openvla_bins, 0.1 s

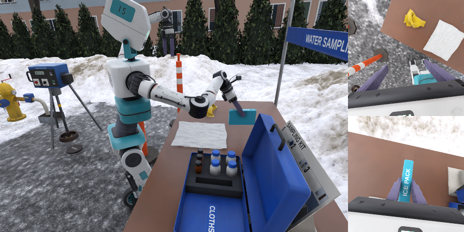R 400 -16 1194, 58 77 28, -13 43 -90, 32. L -38 -449 1475, 5 91 41, 39 36 -85, 128. Base. Camera 667, -5 -91 -42

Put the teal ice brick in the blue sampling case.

119 131 117 129 129 129 52 128 128 128 128 128 128 255 128 128 128
